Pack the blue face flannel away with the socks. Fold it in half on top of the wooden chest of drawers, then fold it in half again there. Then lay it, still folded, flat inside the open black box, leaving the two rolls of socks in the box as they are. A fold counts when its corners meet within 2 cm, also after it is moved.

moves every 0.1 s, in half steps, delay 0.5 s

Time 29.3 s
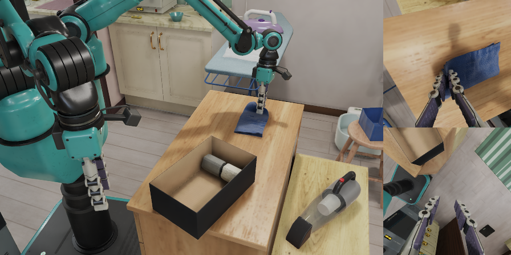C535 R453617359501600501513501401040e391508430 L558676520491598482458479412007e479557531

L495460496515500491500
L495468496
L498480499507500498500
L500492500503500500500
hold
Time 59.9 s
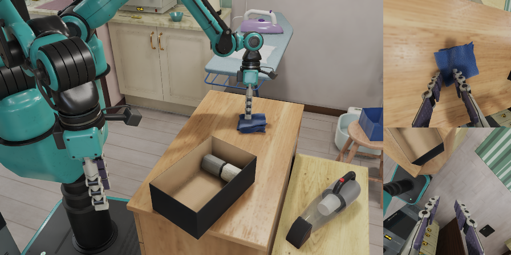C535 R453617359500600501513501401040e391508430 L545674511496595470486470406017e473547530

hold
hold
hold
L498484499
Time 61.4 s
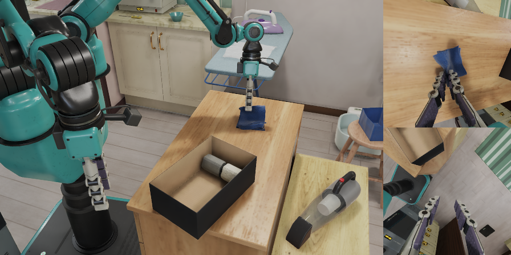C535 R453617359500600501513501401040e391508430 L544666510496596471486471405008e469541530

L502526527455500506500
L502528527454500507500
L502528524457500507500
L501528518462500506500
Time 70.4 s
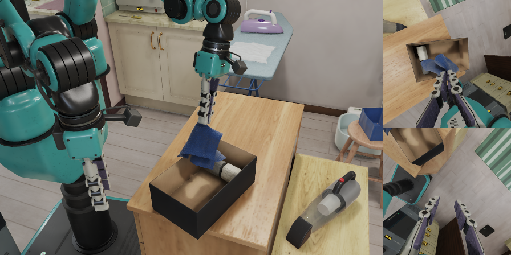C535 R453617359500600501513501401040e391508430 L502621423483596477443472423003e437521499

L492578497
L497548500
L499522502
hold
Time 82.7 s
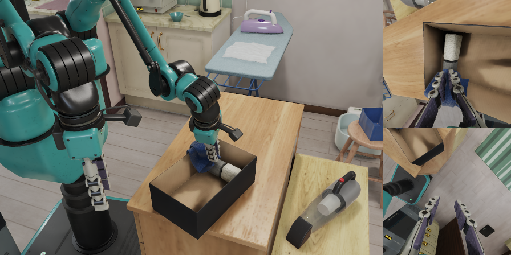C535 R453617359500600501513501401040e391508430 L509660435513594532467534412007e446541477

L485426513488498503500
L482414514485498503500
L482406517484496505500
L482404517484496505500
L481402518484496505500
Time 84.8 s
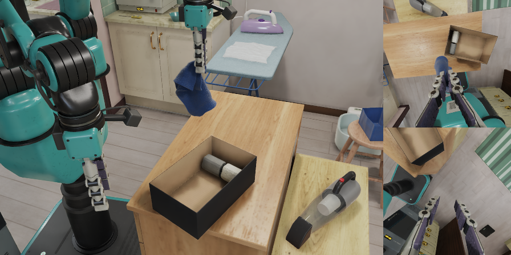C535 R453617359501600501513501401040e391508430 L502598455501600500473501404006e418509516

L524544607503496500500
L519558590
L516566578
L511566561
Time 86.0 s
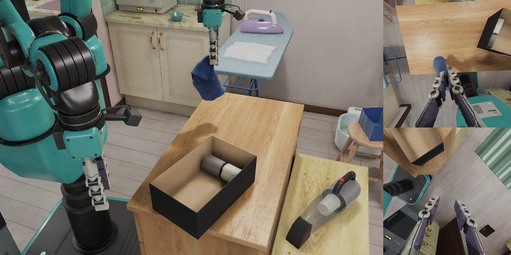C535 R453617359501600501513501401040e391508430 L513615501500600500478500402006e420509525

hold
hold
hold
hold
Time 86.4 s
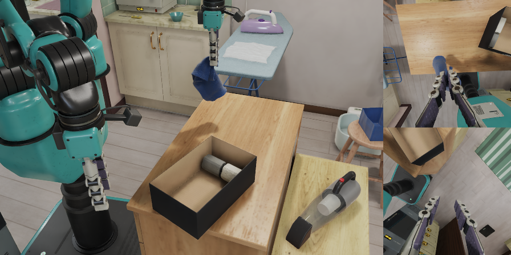C535 R453617359500600501513501401040e391508430 L513617502500600500478500402006e421509525

L499498502497498500500
hold
hold
hold
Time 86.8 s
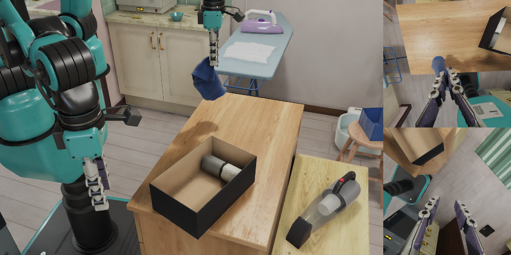C535 R453617359500600501513501401040e391508430 L513617502500600500478500402006e421509525

L499496502500500500500
hold
hold
hold
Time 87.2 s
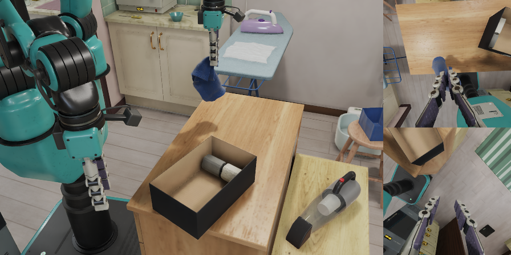C535 R453617359500600501513501401040e391508430 L513617502500600500479500402006e421509525

hold
hold
hold
hold
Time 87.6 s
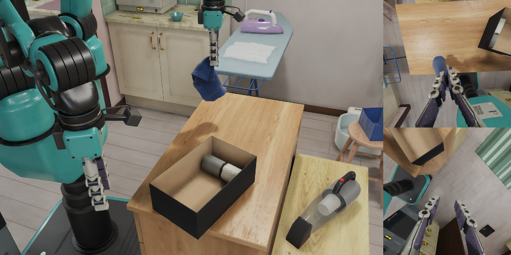C535 R453617359500600501513501401040e391508430 L513617502500600500479500402006e421509525

hold
hold
hold
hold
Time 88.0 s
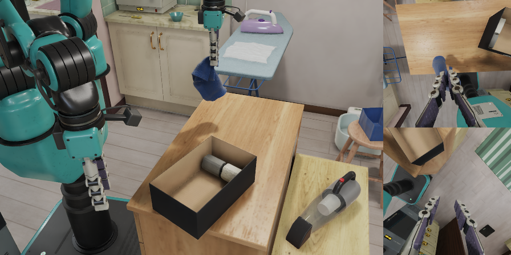C535 R453617359500600501513501401040e391508430 L513617502500600500478500402006e421509525

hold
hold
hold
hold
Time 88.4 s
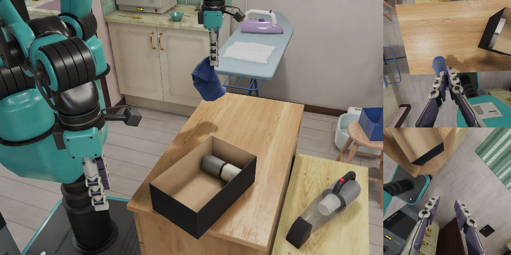C535 R453617359500600501513501401040e391508430 L513617502500600500478500402006e421509525

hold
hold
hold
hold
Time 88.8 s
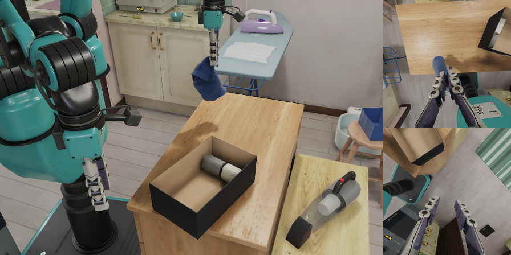C535 R453617359500600501513501401040e391508430 L513617502500600500478500402006e421509525

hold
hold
L499520502
L502544501
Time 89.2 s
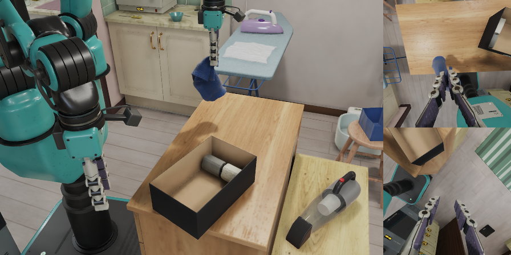C535 R453617359500600501513501401040e391508430 L513617502500600500478500402006e421509525

L506568499
L508578499
L518582496
L528580494
L542576492
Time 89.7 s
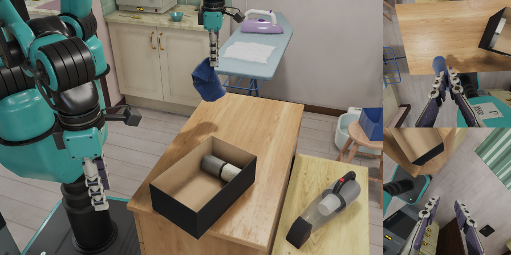C535 R453617359501600501513501401040e391508430 L513619502500600500478500402006e421509525

L550572491
L556568490
L557566488
L560562488
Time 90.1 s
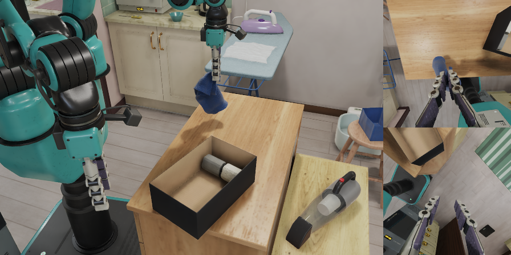C535 R453617359501600501513501401040e391508430 L515632502500600500478500402006e430512522

L560560488
L563556488
L563554488
L563550488
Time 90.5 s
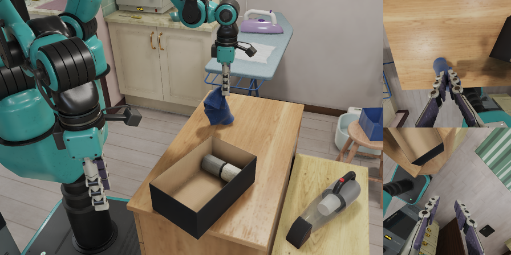C535 R453617359501600501513501401040e391508430 L524645500500600500478500402006e444519519

L563546488
L563544488
L563544488
L557540488
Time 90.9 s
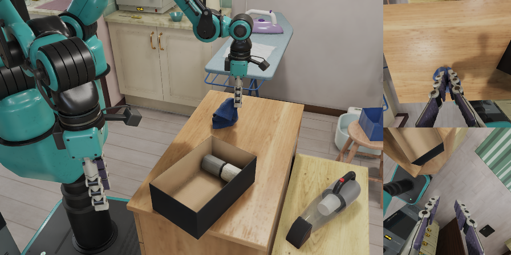C535 R453617359501600501513501401040e391508430 L534655497500600500478500402006e456528516

L550534491
L533520493
hold
hold
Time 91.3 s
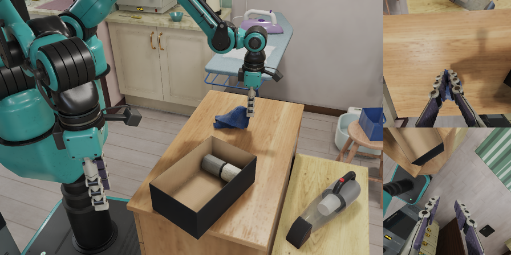C535 R453617359501600501513501401040e391508430 L545664495500600500478500402006e465538514

hold
hold
L499498502
L504506501
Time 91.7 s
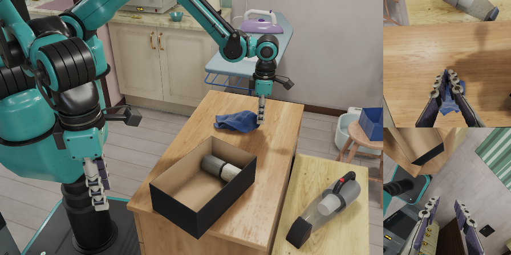C535 R453617359501600501513501401040e391508430 L553669493500600500478500402006e471547513

L514520498
L520524497500500500515
L517514498
L511490499500498500526
L510464500500494500500
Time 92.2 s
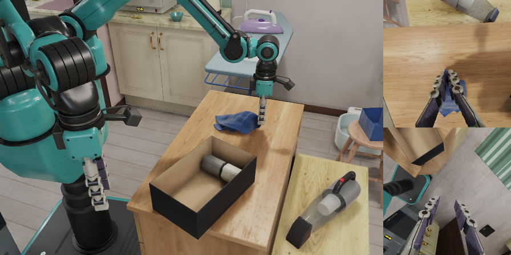C535 R453617359500600501513501401040e391508430 L553670493500600500478500402006e472548513

L505434504500486500500
L497406510500478500500
L469404524500470500500
L431424540498464499500
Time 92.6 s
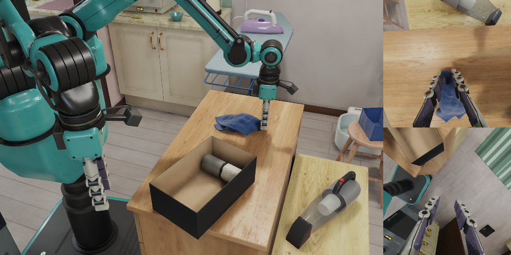C535 R453617359500600501513501401040e391508430 L556673493500600500478500402025e474551512

L400452554498460499497
L382472561500458500500
L381488560502460501500
L383504556500464503500
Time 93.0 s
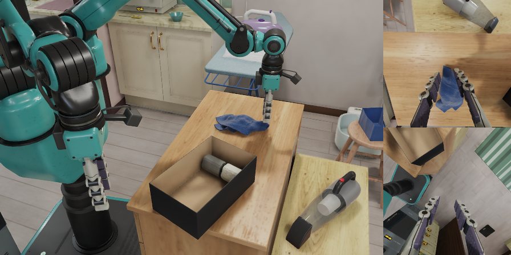C535 R453617359500600501513501401040e391508430 L557664493500600500485500401036e472547513

L392524548499472502500
L403542541499478502500
L419550533502484501500
L435550526502488501500
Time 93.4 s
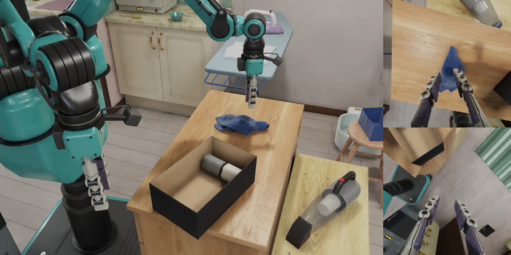C535 R453617359500600501513501401040e391508430 L541654502501600500510499400033e461533517

L454538517
hold
hold
L496500502
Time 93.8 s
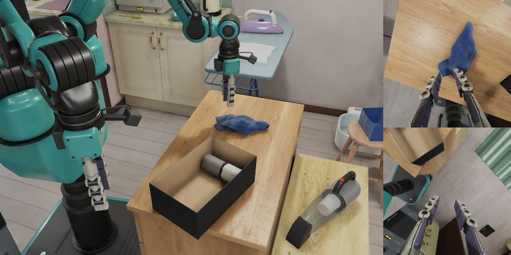C535 R453617359500600501513501401040e391508430 L524659509501600499526499403033e454526521

hold
hold
L502514497491492498503
L508532493485486496500
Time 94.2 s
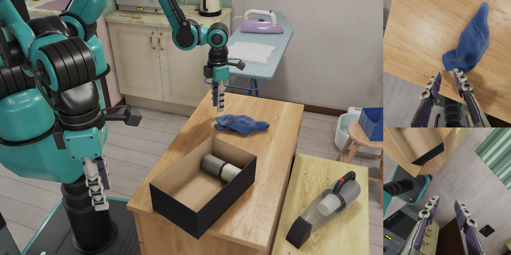C535 R453617359500600501513501401040e391508430 L517665512501600500530500404033e455527521

L508544493485486496500
L505546496490490497500
L501542498
L500538500
L499524502
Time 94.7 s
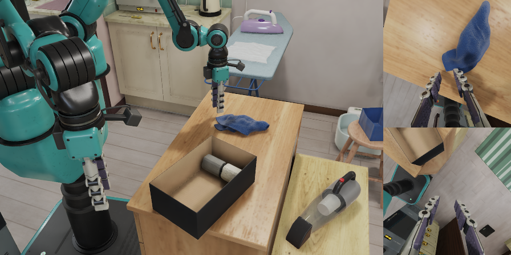C535 R453617359501600501513501401040e391508430 L517666512500600499530499405033e456528522

hold
L499502502
hold
hold
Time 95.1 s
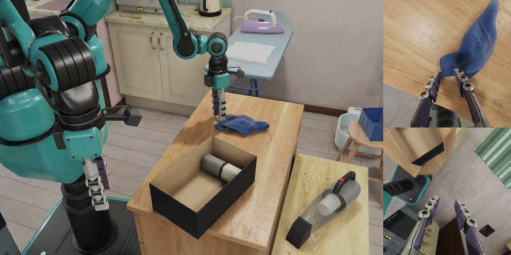C535 R453617359501600501513501401040e391508430 L518674511503600492536492407036e462533522

L500502497500500500488
L502504491500500500476
L504504488
L505506484498500499464
L505506486
L503506490500500500500
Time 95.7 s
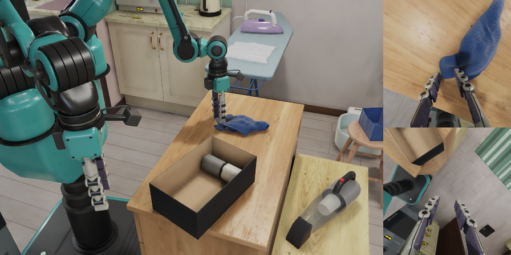C535 R453617359501600501513501401040e391508430 L518676511503600492537492407036e464535522

L503506492
hold
hold
hold
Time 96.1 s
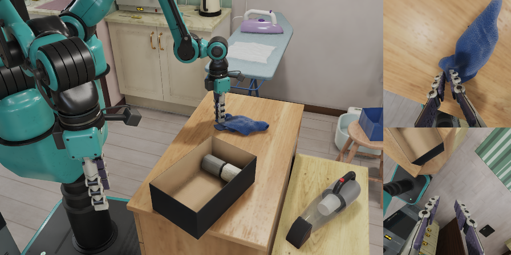C535 R453617359501600501513501401040e391508430 L519676509503600492537491407011e464536521

R506500525500498500500 L500498503500506500500
R515504549 L498490509502514501500
R523508578500496500500 L496480515503522500500
R528510595500494500500 L494472521504528501500
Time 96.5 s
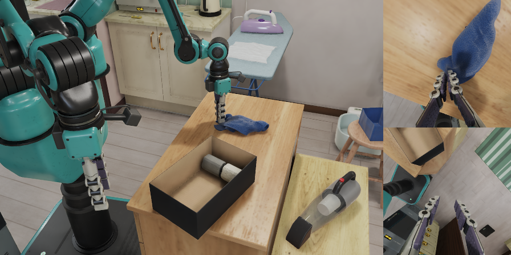C535 R453617359501600501513501401040e391508430 L519677508503600492537492407004e464536521

R531512604500494500500 L493466522506530499500
R531512607500494500500 L493462522506532499500
R531514607500494500500 L493462522506532499500
R533514608500494500500 L493464522504532501500
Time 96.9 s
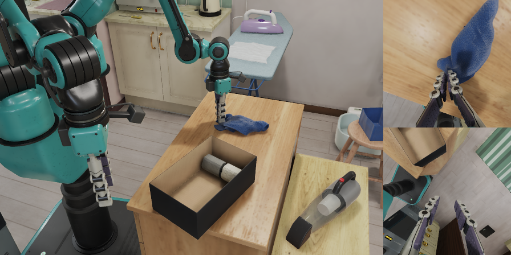C535 R454618364500600501514501401040e390508431 L519676508502600492533492406004e464536521

R533514608501494498500 L493464522504532501500
R534514607501494498497 L494464524504532501500
R535514608503492500500 L494468524506534499500
R539516611503492500500 L494470524506536499500
